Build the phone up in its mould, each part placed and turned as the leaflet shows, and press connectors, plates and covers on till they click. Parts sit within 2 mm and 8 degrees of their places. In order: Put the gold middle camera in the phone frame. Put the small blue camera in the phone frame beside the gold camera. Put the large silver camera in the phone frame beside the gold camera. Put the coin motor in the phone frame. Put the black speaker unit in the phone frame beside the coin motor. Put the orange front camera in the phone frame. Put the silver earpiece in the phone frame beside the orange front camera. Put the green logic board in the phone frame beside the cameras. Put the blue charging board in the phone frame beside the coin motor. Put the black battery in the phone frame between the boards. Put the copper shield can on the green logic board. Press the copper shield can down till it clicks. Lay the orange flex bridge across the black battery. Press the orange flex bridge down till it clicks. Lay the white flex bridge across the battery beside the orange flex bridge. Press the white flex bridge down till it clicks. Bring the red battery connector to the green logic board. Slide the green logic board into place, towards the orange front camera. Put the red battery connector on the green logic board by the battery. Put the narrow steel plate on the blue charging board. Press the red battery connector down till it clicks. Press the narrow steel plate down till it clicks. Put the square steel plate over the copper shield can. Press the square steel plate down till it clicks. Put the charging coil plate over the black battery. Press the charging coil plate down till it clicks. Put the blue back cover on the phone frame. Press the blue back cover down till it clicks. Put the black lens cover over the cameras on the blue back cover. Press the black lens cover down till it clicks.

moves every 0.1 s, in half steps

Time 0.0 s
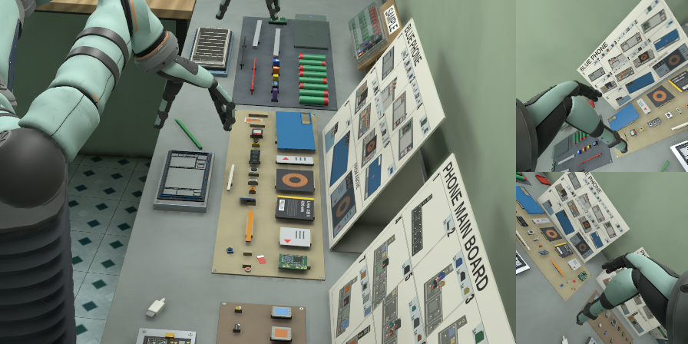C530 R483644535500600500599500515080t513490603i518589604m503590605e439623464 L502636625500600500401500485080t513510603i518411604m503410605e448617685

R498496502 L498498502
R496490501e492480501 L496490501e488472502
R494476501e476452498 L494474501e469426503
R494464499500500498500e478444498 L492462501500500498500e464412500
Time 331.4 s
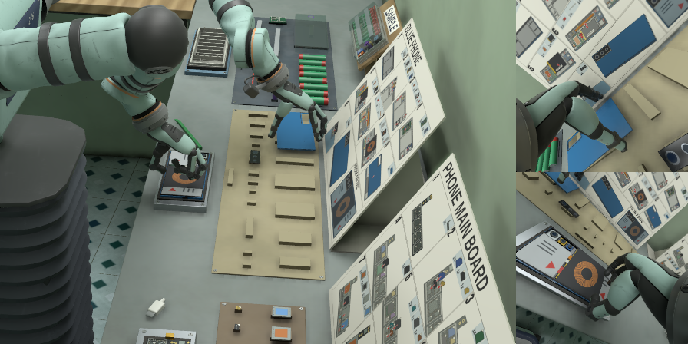C530 R473701588491600501597509479026t513513591i513566591m505537563e469612534 L530700632501600500400501500080t512510603i517416606m504411605e469625689

R478508539503500509500
R484506522
R493504505502502502500
R498502500
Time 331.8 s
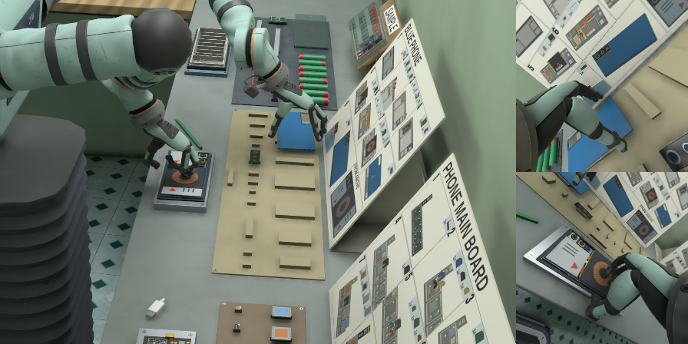C530 R470703593486599503597514478026t513513591i513566591m505537563e470614538 L530700632501600500400501500080t512510603i517416606m504411605e469625689

R498502498
R498500500
hold
R498498502
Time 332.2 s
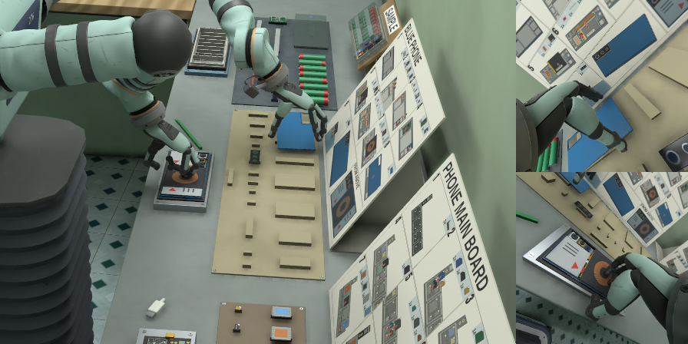C530 R470703594486599503597514478026t513513591i513566591m505537563e470615538 L530700632501600500400501500080t512510603i517416606m504411605e469625689

hold
Ri500499501
R500498502
hold
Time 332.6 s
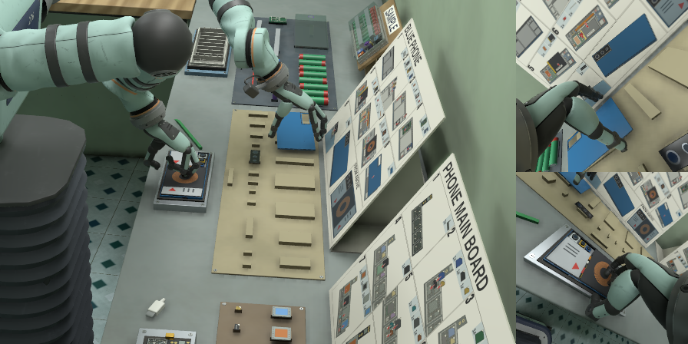C530 R470703594486599503597514478025t513513591i513565591m505537563e470615539 L530700632501600500400501500080t512510603i517416606m504411605e469625689

R498498500
Ri500501500
hold
R498498498
R502494488500498498500
R508490477499498494500
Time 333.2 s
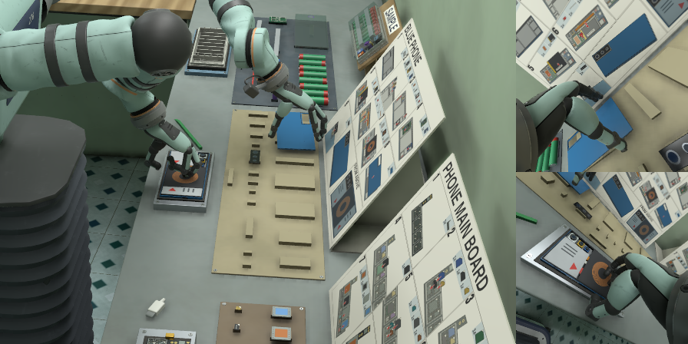C530 R471703593487599503597513479025t513513591i513566591m505537563e470614538 L530700632501600500400501500080t512510603i517416606m504411605e469625689

R514486466497500491500
R519482458498502489500e493488467
R514486464497500491500
R508490475499500494500
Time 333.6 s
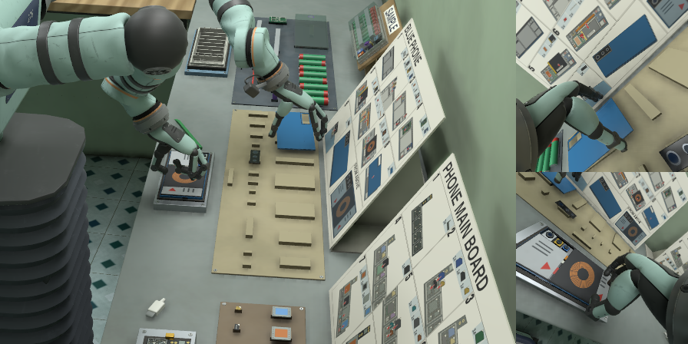C530 R475700585494600501598506479026t513513591i513566591m505537563e469611532 L530700632501600500400501500080t512510603i517416606m504411605e469625689

R502494488
R501496496
hold
hold
hold
